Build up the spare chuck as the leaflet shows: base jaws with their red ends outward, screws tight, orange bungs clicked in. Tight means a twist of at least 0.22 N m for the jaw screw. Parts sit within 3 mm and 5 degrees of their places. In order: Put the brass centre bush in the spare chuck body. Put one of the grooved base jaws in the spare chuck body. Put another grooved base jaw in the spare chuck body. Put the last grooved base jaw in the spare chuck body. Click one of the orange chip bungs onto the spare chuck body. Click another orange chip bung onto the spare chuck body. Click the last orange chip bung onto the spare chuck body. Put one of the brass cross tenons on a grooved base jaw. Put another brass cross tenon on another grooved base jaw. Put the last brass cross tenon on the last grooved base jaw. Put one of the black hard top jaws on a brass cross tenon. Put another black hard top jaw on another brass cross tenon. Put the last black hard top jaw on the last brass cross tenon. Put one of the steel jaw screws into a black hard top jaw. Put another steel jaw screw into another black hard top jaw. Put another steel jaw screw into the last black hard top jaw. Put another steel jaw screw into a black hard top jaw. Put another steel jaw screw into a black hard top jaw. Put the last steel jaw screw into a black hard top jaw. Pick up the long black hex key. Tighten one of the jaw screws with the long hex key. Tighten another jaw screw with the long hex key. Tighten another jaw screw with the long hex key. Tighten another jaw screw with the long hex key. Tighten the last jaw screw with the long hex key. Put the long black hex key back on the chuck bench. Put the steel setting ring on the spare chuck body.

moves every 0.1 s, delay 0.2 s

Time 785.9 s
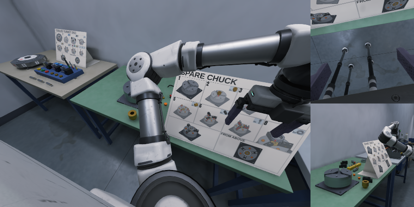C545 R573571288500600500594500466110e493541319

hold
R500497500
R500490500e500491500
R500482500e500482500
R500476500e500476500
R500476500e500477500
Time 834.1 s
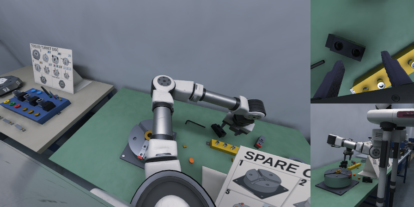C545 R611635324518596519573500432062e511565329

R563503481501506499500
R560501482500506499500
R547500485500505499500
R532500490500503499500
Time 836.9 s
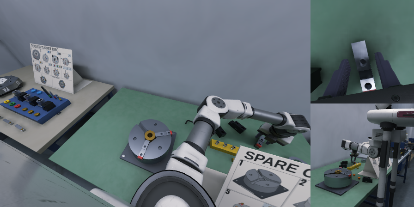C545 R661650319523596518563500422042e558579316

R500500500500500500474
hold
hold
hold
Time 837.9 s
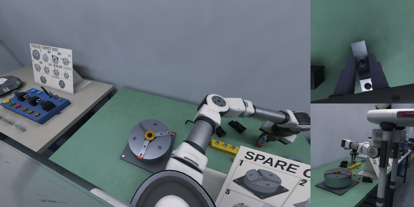C545 R661645319523596518563500422022e558578315

R464470507500476500500e475480512
R446482510500465500500
R434489512500458500500
R429490512499455500500
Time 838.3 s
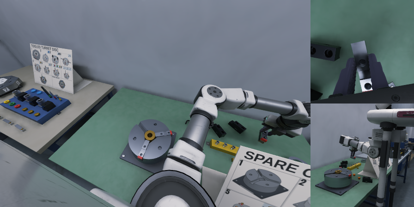C545 R650631321518596524580500440022e552569318

R428490511499453500500
R428490510500453501500
R428490509500453501500
R428489509499453500500
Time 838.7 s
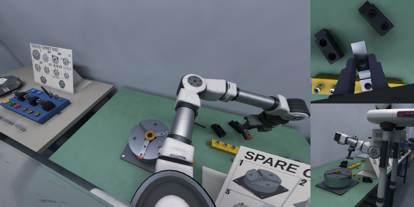C545 R622627325501596529600499500022e534561324

R429488508499453500500
R429488508499453500500
R429488507500453501500
R429489507500453501500
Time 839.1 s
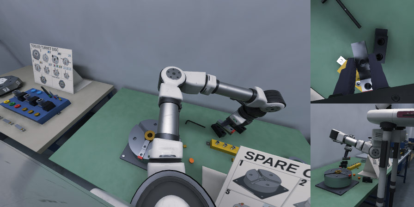C545 R593622328483596523579499561022e515555326

R430488506500453500500
R431489506499452500500
R431489505499452500500
R432489505500452500500
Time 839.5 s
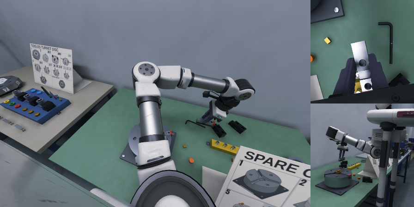C545 R564618331472596508524499597022e493550323

R433490506500451500500
R433491506499450500500e443499468
R433492507499450500500e441512467
R434493507500450500500e445511463
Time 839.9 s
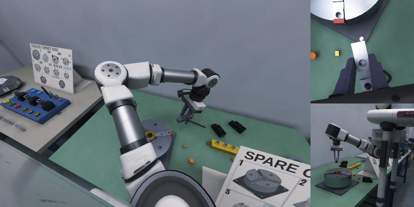C545 R536614333474596488456499590022e469545313

R435495507500450500500e453502457
R435496507500449500500
R436498508500449500500
R436500510500448501500e469502457
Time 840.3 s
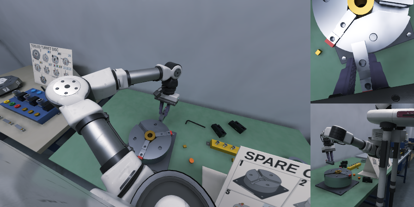C545 R509612336489596473408500539022e446548297

R437503510500448501500e469515460
R440505510500450500500e474516463
R452505508500460500500
R468503506500473500500
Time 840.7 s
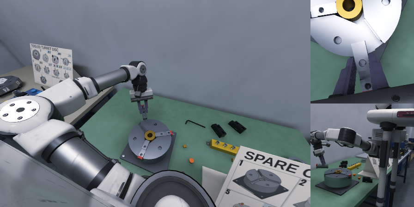C545 R482613339510596473406500465022e433550278

R485501503500486500500
R495500501
hold
hold
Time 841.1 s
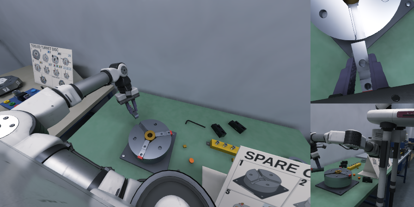C545 R471614341519596478424500435022e428553269

hold
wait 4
R500503500
R500509500
R500518500
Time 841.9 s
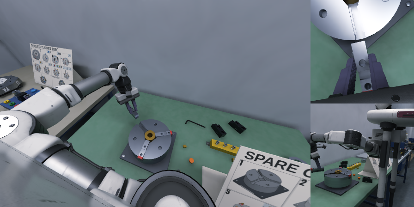C545 R471614341519596478423500436022e428552269

R500524501
R499524501
R499519500
R500513500
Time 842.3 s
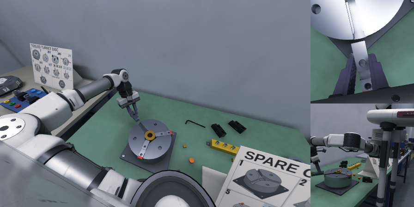C545 R471623342519596477423500436022e427556270

R500507500
R500502500
hold
hold
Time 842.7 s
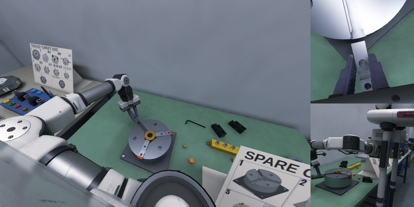C545 R471628342519596478423500436022e426559271

hold
R500499499500501501500
R501499498
R503499496
R504499495
R504498495
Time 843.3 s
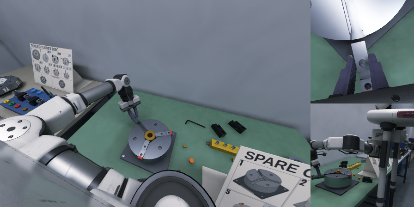C545 R471628341518596477423500436022e426559271

R503498496
R502499497
hold
hold
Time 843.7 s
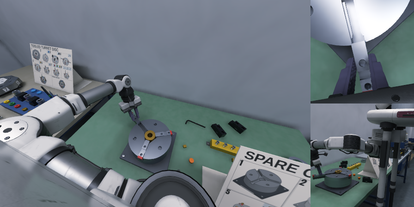C545 R472628339518596477423500436022e426558270

hold
R502498498
R504498495
R507499491
R510499487
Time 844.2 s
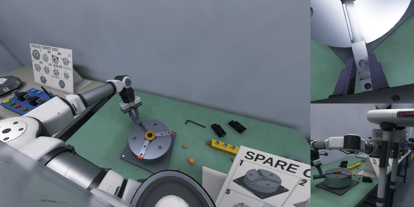C545 R473628339518596477423500436022e426558269

R513499484
R515499482
R516499481
R515499481
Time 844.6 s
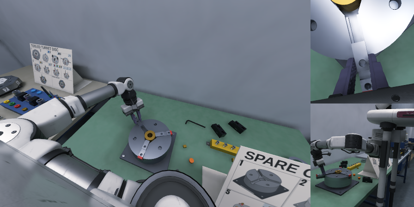C545 R477628334518596478423500436022e426557267

R513499484
R510499487
R507499491
R504499495
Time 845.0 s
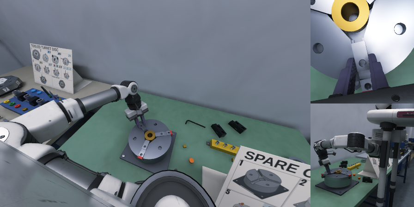C545 R483628327518596478423500436022e425555264

hold
hold
hold
hold
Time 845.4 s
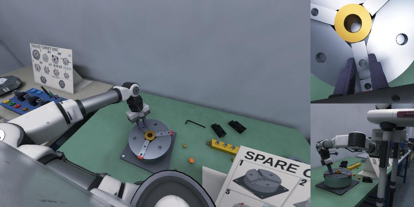C545 R485628324518596477423500436022e425555263

hold
R499499500
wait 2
R500500500501500500515
hold
R500500500500500500500
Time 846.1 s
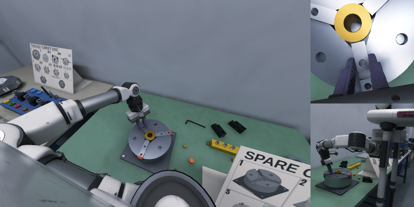C545 R485628324518596478423500436022e425555262

hold
hold
hold
hold
